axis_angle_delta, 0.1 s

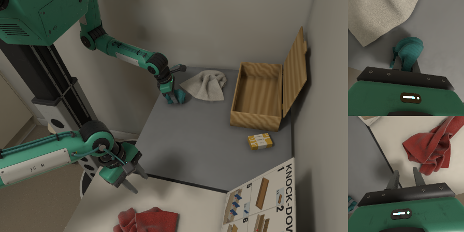R 425 -340 973, 30 0 -96, -29 -95 -9, 40. L 376 160 838, 24 6 -97, 22 -98 0, 19. Camera 706 -623 1616, -29 63 -72, 95 28 -13

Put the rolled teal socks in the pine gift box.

right position: 0.0 0.0 0.0
left position: 0.1 -0.1 0.2; rotation: -0.88 0.33 0.33 0.5; gripper: 1.0
